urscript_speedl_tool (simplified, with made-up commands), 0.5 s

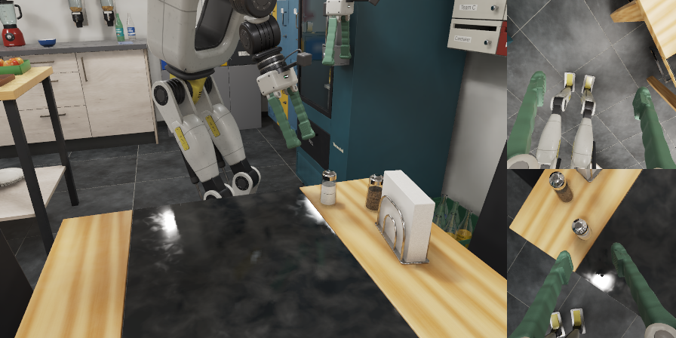R 101 296 867, 35 90 -25, -56 0 -83, 56. L 241 162 1178, 0 100 0, -52 0 -85, 124. Camera 1222, -1 40 92, 100 3 0

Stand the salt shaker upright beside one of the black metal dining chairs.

right: speedl(in_tool([0.018, -0.026, 0.028, 0.00, 0.02, 0.01]), a=5)
right: rq_move(139)
left: speedl(in_tool([0.000, 0.000, 0.000, 0.00, 0.00, 0.00]), a=5)
left: rq_move(0)
